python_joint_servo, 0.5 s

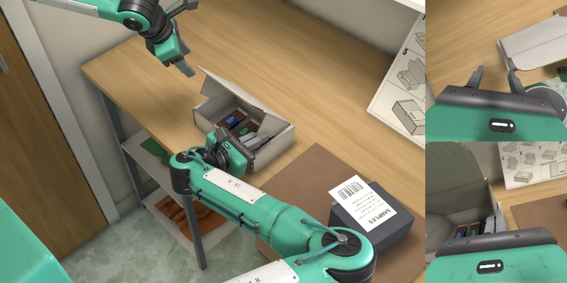R joints 78 23 -103 110 -3 -96 107, 657 -54 95, 97 -13 -21, -15 -99 -5, 2. L joints 122 37 -121 103 91 -59 27, 662 176 193, 42 -7 -91, -57 -79 -20, 57. Torso joints 547. Base. Camera 122 -513 909, 42 50 -76, 69 -72 -9
right.servo_j([1.368, 0.399, -1.803, 1.928, -0.053, -1.667, 1.868])
right.gripper.move(0.002)
left.servo_j([2.124, 0.650, -2.110, 1.804, 1.589, -1.031, 0.463])
left.gripper.move(0.057)
torso.move(0.547)
base.move(0.000, 0.000, 0.000)

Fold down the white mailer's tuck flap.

right.servo_j([1.367, 0.400, -1.803, 1.929, -0.057, -1.666, 1.872])
right.gripper.move(0.000)
left.servo_j([2.057, 0.514, -1.998, 1.445, 1.926, -1.325, -0.386])
left.gripper.move(0.072)
